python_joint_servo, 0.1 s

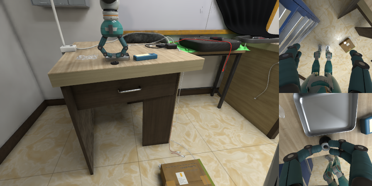R joints 113 18 112 65 92 82 -102, 589 -469 28, 1 0 -100, -74 -67 -1, 15, tips 0 -17 129, 12 14 130, -12 16 130. L joints 128 38 -68 87 -76 101 -10, 480 -22 249, 0 0 -100, 0 -100 0, 126, tips 0 75 145, 12 -74 147, -12 -74 147. Torso joints 380. Camera 149 -72 177, 52 -69 -50, -80 -60 0
right.servo_j([1.976, 0.318, 1.957, 1.129, 1.598, 1.429, -1.777])
right.gripper.move(0.015)
right.move_thumb(0.000, -0.017, 0.129)
right.move_index(0.012, 0.014, 0.130)
right.move_middle(-0.012, 0.016, 0.130)
left.servo_j([2.230, 0.663, -1.195, 1.517, -1.325, 1.758, -0.183])
left.gripper.move(0.126)
left.move_thumb(0.000, 0.075, 0.145)
left.move_index(0.012, -0.074, 0.147)
left.move_middle(-0.012, -0.074, 0.147)
torso.move(0.380)

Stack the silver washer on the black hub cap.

right.servo_j([1.950, 0.315, 1.970, 1.114, 1.615, 1.407, -1.769])
right.gripper.move(0.000)
right.move_thumb(0.000, -0.015, 0.128)
right.move_index(0.012, 0.013, 0.129)
right.move_middle(-0.012, 0.013, 0.129)
